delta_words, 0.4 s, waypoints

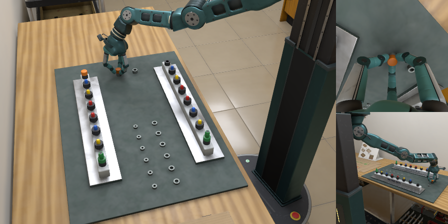R -206 907 1306, 0 100 0, 94 0 35, 17, tips 0 -16 151, 16 9 152, -14 8 152. Base. Camera 1804, 0 66 75, 100 0 0

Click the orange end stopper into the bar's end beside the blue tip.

R up 20 open 5t500527482i464480470m535480471 B500500501
